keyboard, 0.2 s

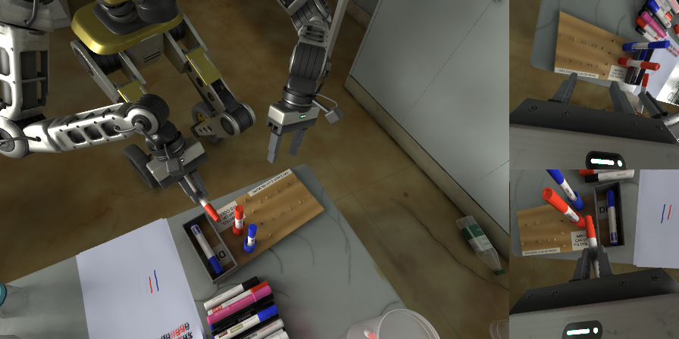R -102 555 278, 36 87 -33, -76 7 -64, 14. L 90 512 368, -12 92 -38, -78 -32 -53, 60. Base. Camera 670, 4 85 53, 100 -4 0

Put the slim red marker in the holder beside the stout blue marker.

R> d1 f15 s29 i1 e4 j4 x14 L> d2 f10 w8 k3 l8 z2
